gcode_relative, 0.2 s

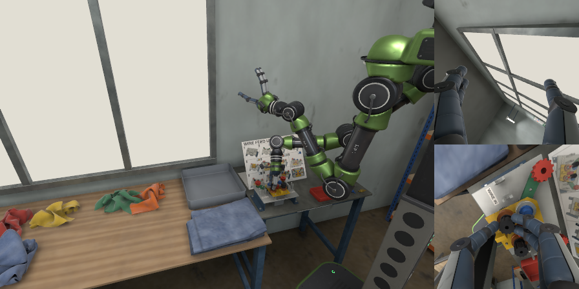R 455 209 136, 1 0 -100, 75 -66 1, 20, tips 0 -21 146, 12 16 147, -12 18 147. L 562 328 688, 77 16 62, 60 13 -79, 126, tips 0 75 145, 12 -74 147, -12 -74 147. Base. Camera -218 1068 924, 72 -52 -45, -58 -81 -1

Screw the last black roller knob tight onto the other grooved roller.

T1 G91 G1 X0.0 Y0.0 Z0.0 A0.0 B0.2 C-23.4 S3.4
T1 M100 (thumb) 0.0 6.9 -3.0
T1 M100 (index) 0.0 -6.4 -3.0
T1 M100 (middle) 0.0 -6.8 -2.9
T2 G91 G1 X-0.4 Y-0.6 Z0.3
